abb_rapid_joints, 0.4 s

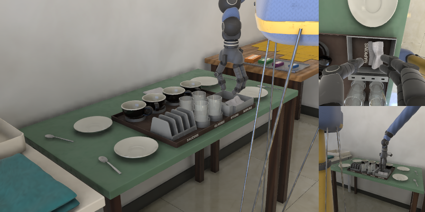R joints 51 91 -107 124 -40 -27 -40, 284 -568 94, 0 0 -100, -86 51 0, 44, tips 0 -34 177, 15 32 178, -15 33 178. Torso joints 925. Base. Camera 144 954 618, 27 -89 -37, -96 -27 -5
MoveAbsJ [51.5,91.2,-106.9,123.7,-39.5,-27.1,-39.9], vmax, fine, tool0;
g_MoveTo 44.4;
Set_thumb [0.0,-34.3,176.6];
Set_index [15.2,32.5,178.3];
Set_middle [-15.2,32.6,178.2];
Set_torso [924.6];
Set_base [0.0,0.0,0.0];

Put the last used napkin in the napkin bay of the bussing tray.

MoveAbsJ [55.8,88.4,-99.0,116.6,-50.7,-19.2,-35.6], vmax, fine, tool0;
g_MoveTo 45.0;
Set_thumb [0.0,-34.3,176.7];
Set_index [15.2,33.2,178.0];
Set_middle [-15.2,33.6,177.9];
